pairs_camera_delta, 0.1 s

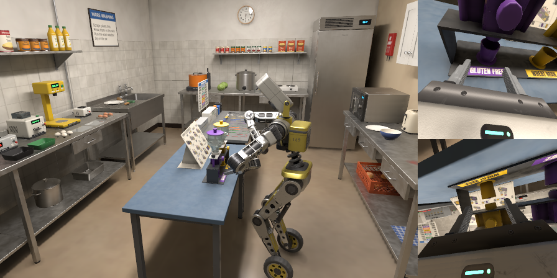R 213 133 2062, -83 28 48, -40 30 -87, 73. L 131 220 1890, -83 29 48, 40 -30 87, 72. Base. Camera 875, -2 -95 -32

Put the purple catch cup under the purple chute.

done
